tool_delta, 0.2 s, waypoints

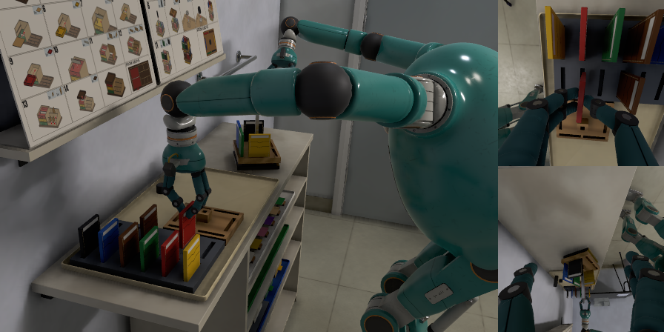R 116 438 1672, -16 82 -54, 95 -1 -30, 126, tips 0 -75 146, 12 74 147, -12 74 147. L -115 502 919, 5 100 -4, -95 6 31, 3, tips 0 10 145, 12 -9 147, -12 -10 146. Base. Camera 611, 1 40 92, 100 -3 0

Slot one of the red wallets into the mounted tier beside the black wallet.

R500500500500500500500 L464510475501496505497t500485493i500512495m500511496 B500500500
